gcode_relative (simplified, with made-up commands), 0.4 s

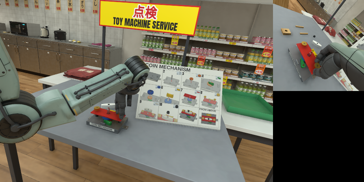R 454 -268 70, 1 1 -100, 97 26 1, 21, tips 19 34 149, 31 74 150, 9 73 151, -13 49 79. Base. Camera -176 -342 419, 94 2 -35, 6 -99 10

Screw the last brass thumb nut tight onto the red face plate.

G91 G1 X0.0 Y0.0 Z0.0 A0.0 B0.0 C0.0 S1.7
M100 (thumb) 2.8 27.4 -8.4
M100 (index) -1.4 -8.5 -4.2
M100 (middle) -1.6 -9.8 -5.5
M100 (ring) 0.0 0.0 -4.7
